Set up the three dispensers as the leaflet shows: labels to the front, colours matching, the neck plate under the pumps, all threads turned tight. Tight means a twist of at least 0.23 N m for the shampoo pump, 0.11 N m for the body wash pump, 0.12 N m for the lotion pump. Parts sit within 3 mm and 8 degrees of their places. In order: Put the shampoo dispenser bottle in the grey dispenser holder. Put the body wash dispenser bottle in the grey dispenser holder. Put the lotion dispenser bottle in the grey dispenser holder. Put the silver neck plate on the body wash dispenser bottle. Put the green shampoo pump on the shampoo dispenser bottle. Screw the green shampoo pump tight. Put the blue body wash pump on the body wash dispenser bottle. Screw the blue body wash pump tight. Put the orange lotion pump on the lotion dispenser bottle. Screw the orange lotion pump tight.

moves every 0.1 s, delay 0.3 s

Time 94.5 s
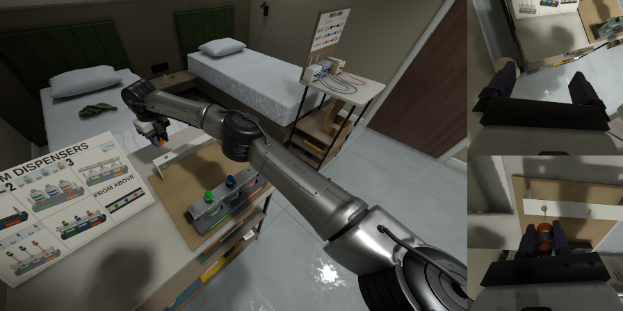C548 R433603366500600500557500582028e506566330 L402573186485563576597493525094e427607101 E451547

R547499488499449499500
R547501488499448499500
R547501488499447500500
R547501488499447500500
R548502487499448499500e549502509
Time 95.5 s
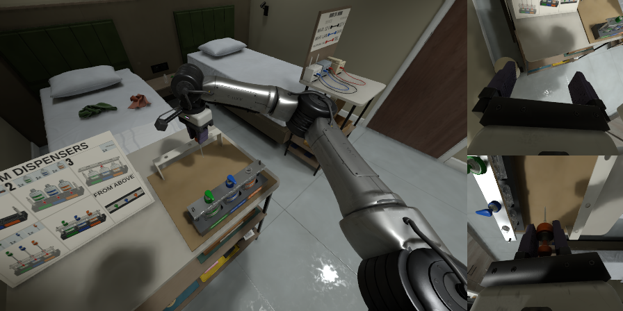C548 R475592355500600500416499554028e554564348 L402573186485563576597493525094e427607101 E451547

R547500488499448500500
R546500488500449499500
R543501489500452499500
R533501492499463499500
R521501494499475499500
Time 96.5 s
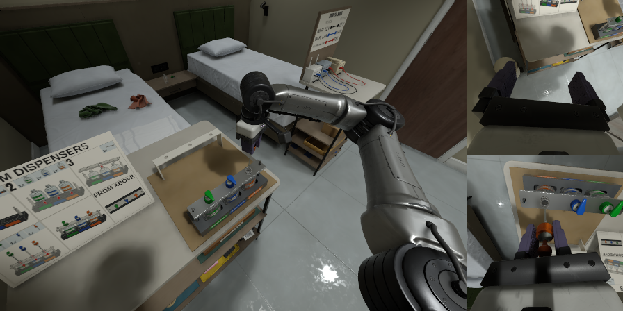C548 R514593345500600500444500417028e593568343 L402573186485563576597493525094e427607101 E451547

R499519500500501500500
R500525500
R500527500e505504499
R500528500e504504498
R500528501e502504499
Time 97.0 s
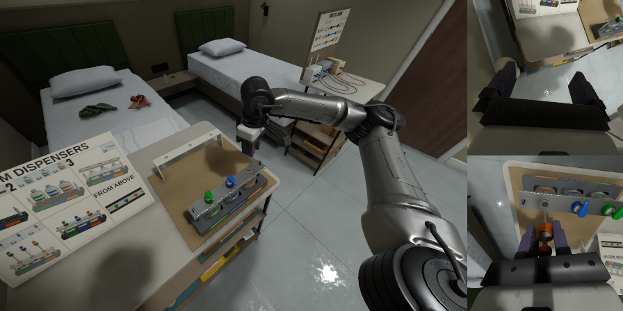C548 R514597345500600500444500417028e594569343 L402573186485563576597493525094e427607101 E451547

R500524500
R500518500
R501510500
hold
hold
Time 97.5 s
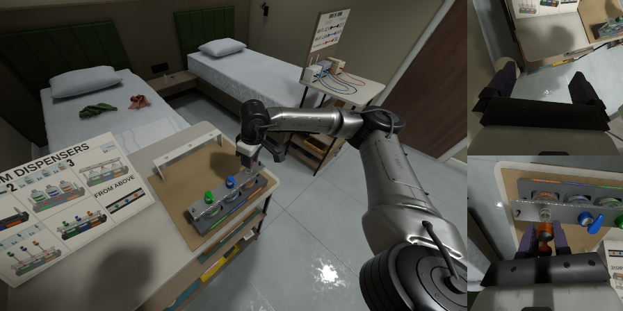C548 R514612345500600500443500418028e596572342 L402574186485563576597493525094e427607101 E451547

hold
R499501500
R499503501
R499505501
R500506500
R500506500
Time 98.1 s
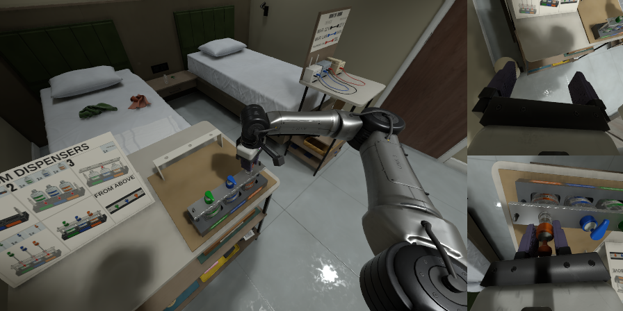C548 R514614345500600500443500418028e596573342 L402574186485563576597493525094e427607101 E451547

R500506500
R500506500
R500506500
R500506500
R500506500
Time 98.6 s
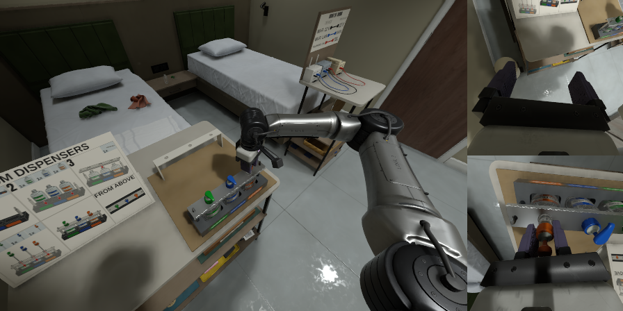C548 R514617345500600500443500418028e596574342 L402574186485563576597493525094e427607101 E451547

R500506500
R500505500
R500505500
R500504500
hold
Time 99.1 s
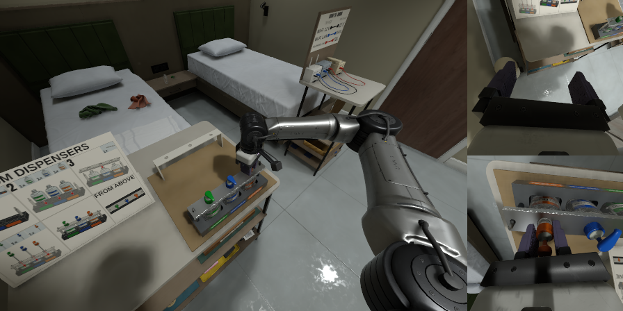C548 R514620345500600500443500418028e596575342 L402574186485563576597493525094e427607101 E451547

hold
R500501500500513500500
R500501500500529500500
R500501500500544500500
R500501500500554500500
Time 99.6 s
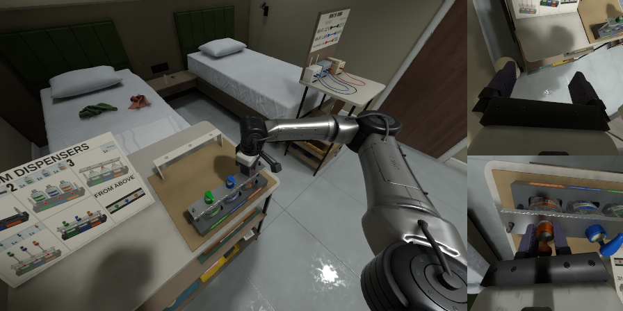C548 R514622345500600500443500418028e596575342 L402574186485563576597493525094e427607101 E451547

R500501500500558500500
R500501500500559500500
R500501500500560500500e502498500
R500501500500560500500
R500501500500560500500
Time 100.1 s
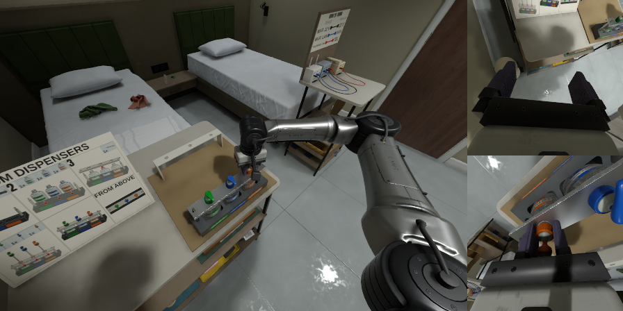C548 R514622345500600500401500484028e596576342 L402574186485563576597493525094e427607101 E451547

R500501499500560500500
R500501500500560500500
R500501500500559500500
R500501500501560500500e501498500
R500501500501560500500
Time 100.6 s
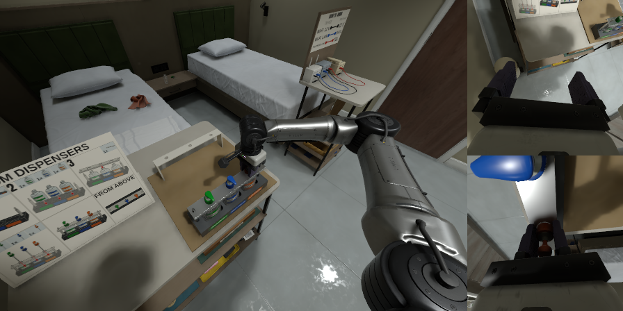C548 R514622345500600499441501581028e596576342 L402574186485563576597493525094e427607101 E451547

R500501500500560500500
R500501501500559500500
R500501501500560500500
R500501500501560500500
R500501500501560499500e498498501
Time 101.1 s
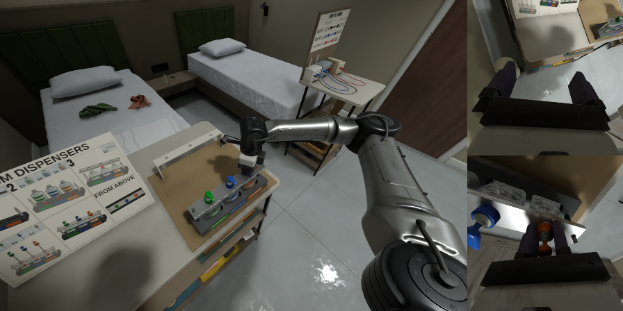C548 R514622345500600499545501590028e596576342 L402574186485563576597493525094e427607101 E451547

R500501501500559499500
R500501501500559500500
R500501500501560500500
R500501500501560500500
R500501501500558500500
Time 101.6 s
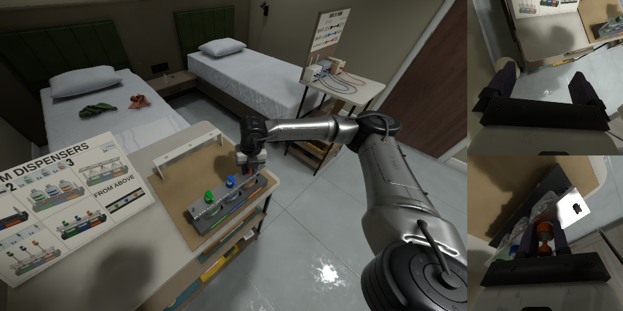C548 R514622345500600499600500501028e596575342 L402573186485563576597493525094e427607101 E451547

R500501501500549500500
R500501500500538500500e501497500
R500501500500525500500
R500501500500516500540
R500500500500508500540
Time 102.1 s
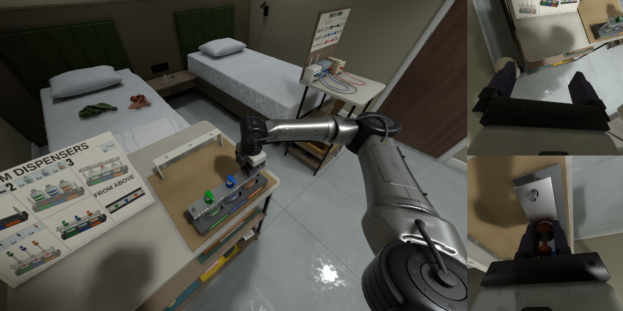C548 R514622345500600500552500415028e596576342 L402573186485563576597493525094e427607101 E451547

R500499500500500500540
R500495500500486500540
R500491500500472500540
R500491500500458500540
R500494500500447500500
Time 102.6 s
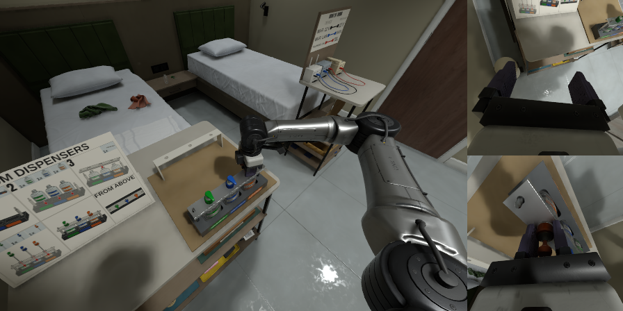C548 R514623345500600500528500404028e596576342 L402574186485563576597493525094e427607101 E451547

R500497500500442500500
R500499500500441500500
R500500500500441500500e501498500
R500500500500441500500
R500500500500441500500
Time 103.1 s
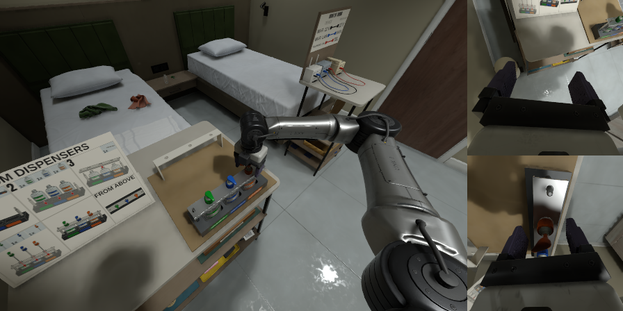C548 R514619345500600500588500452073e596576342 L402574186485563576597493525094e427607101 E451547

R500501500500441500500
R500500500500442501500
R500500500500442501500
R500500500500441500500e500496501
R500500500500441500500
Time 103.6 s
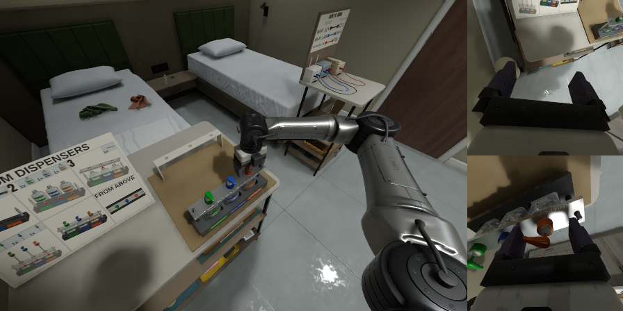C548 R514620345500600500583500556077e596576342 L402574186485563576597493525094e428608102 E451547

R500499501500441500500
R500499500500441500500
R500500500500441500500
R500500500500441500500
R500500500500442500500
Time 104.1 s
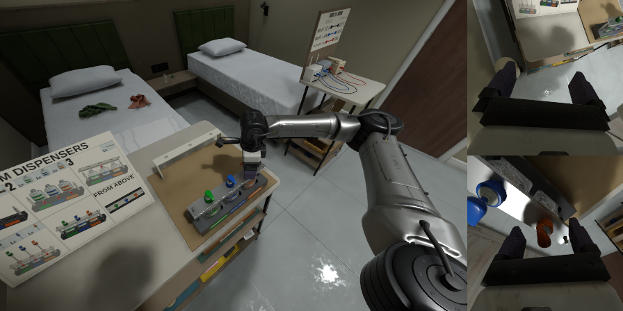C548 R514618345500600500490500599077e596574342 L402573186485563576597493525094e427606101 E451547

R500500500500441500500e500497500
R500500500500441500500
R500500500500441500500
R500501500500441500500
R500500500500441500500
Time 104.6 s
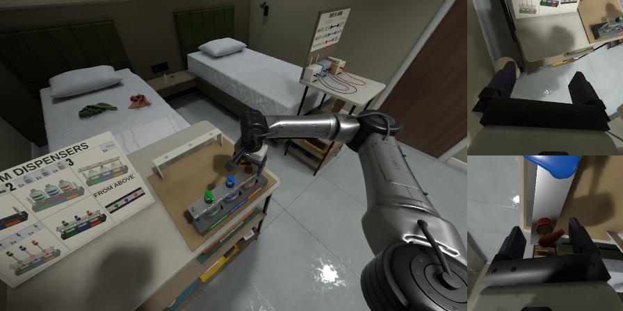C548 R514619345500600500407500537077e596575342 L402573186485563576597493525094e427607101 E451547

R500500500500442500500
R500500500500443500500
R500503500500451500500e501499500
R500507500500460500474
R500508500500471500500
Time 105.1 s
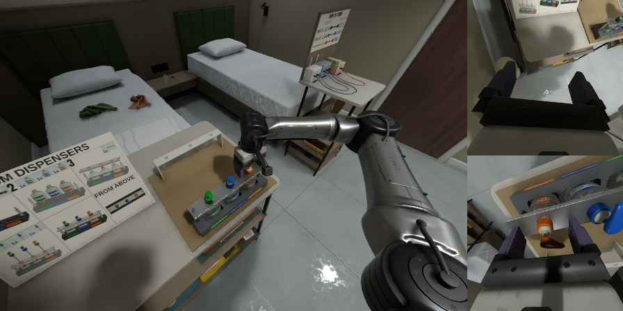C548 R514619345500600500423500436077e596575342 L402574186485563576597493525094e427608101 E451547

R500508500500481500460
R500505500500490500460
R500502500500497500460
R500500500500500500460
R500500500500500500460
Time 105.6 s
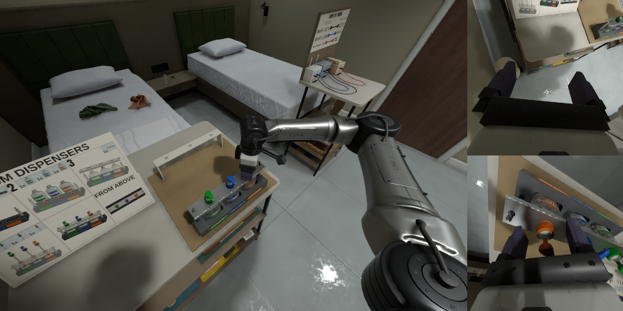C548 R514622345500600500479500402064e596576342 L402574186485563576597493525094e427608101 E451547

R500500500500500500463
hold
hold
hold
hold
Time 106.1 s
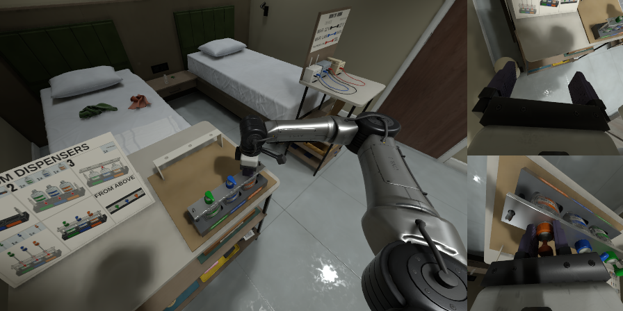C548 R514623345500600500483500402028e596576342 L402574186485563576597493525094e427608101 E451547

R500501500500514500500
R500501500500529500500
R500501500500541500500
R500501500500549500500
R500501500500553500500e501499500
R500501500500554500500
R500501500500554500500
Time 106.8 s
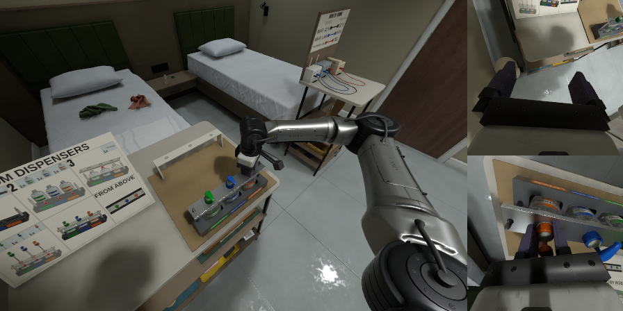C548 R514623345500600500448500414028e596576342 L402574186485563576597493525094e428608101 E451547

R500501500500554500500
R500501500500553500500
R500501500500554500500e501498500
R500501500500554500500
R500501500500554500500
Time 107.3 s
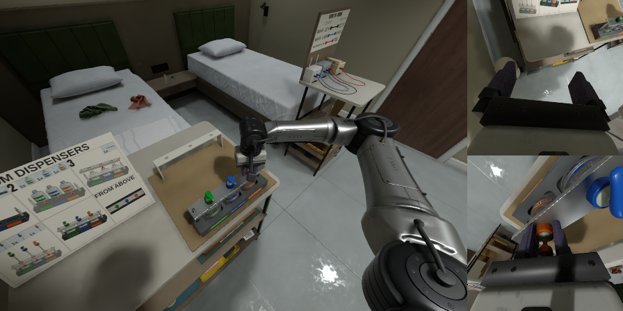C548 R514623345500600500400500495028e596577342 L402574186485563576597493525094e428608101 E451547

R500501500500554500500
R500501500500554500500
R500501500500554500500
R500501500501554500500e501499500
R500501500501554500500
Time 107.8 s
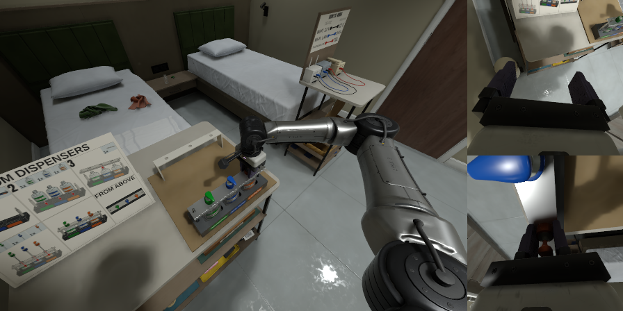C548 R514624345500600500441501581028e596577342 L402575186485563576597493525094e428608102 E451547

R500501500500554500500
R500501501500554500500
R500501500501553500500
R500501500501548500500e501499500
R500501501500542500500
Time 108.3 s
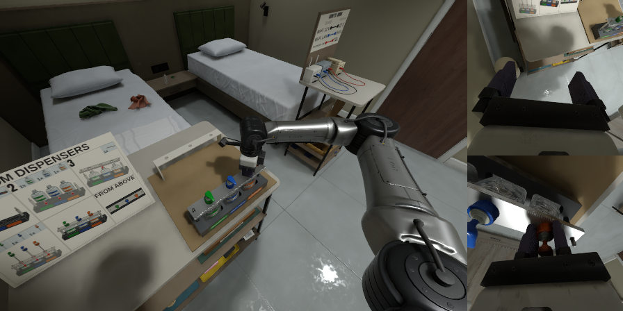C548 R514623345500600499536501593028e596577342 L402574186485563576597493525094e428608102 E451547

R500501501500534500500
R500501501501527499500
R500501501501521499500
R500501501501516500500
R500501501501510500500
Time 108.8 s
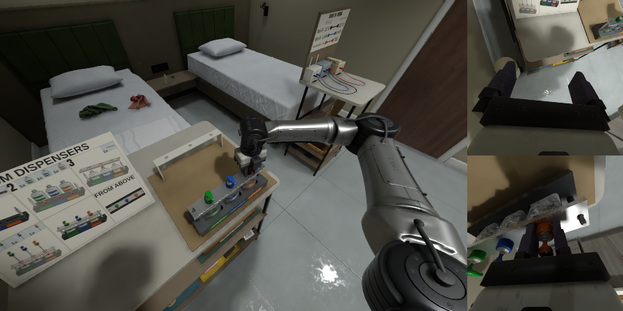C548 R514623345500600499593501538028e596577342 L402574186485563576597493525094e427607102 E451547

R500501501500506500500
hold
hold
R500501500500490500500
R500501500500479500500
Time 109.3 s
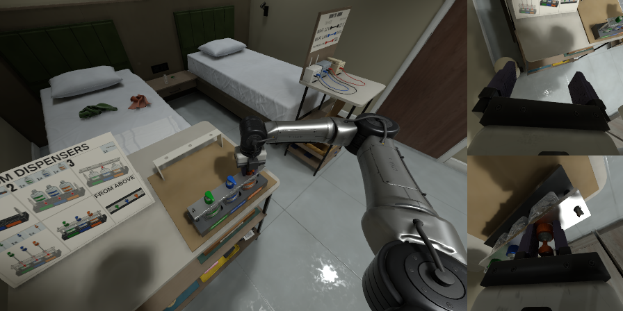C548 R514623345500600500598500517028e596577342 L402574186485563576597493525094e427607101 E451547

R500501500500479500500
R500501499500486500522
hold
R500501499
hold
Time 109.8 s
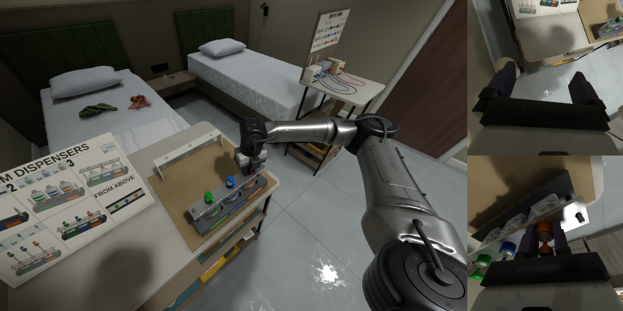C548 R514623346500600500593500537028e596577342 L402574186485563576597493525094e427607101 E451547

hold
hold
R500498500
R500487500
R500473501e500490501
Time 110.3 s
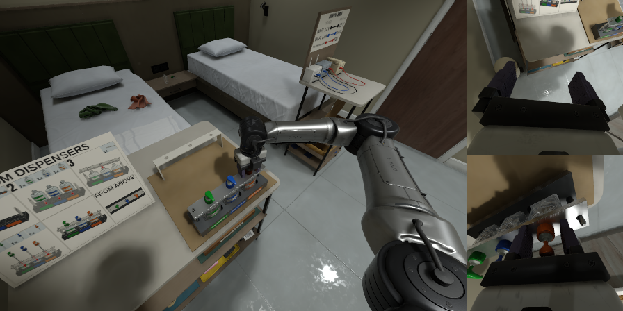C548 R514624345500600500591500542050e596577342 L402574186485563576597493525094e427607101 E451547

R500459505e500487501
R500450511502499501500e498486502
R499449520510499504500
R499451530518500508500
R500455536522501509500
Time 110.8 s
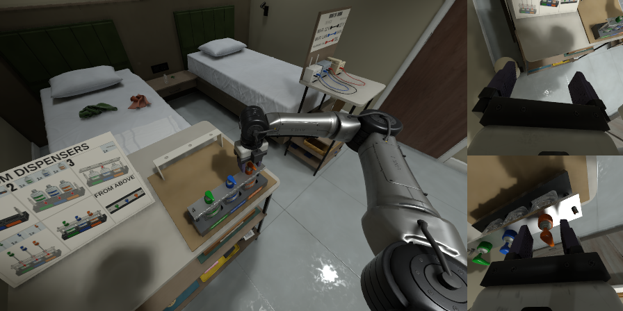C548 R514613346500600500591500542050e596574342 L402574186485563576597493525094e427608102 E451547

R500459538521500508500
R499468531517500507500
R499477521511500505500
R500489510506500502500
hold
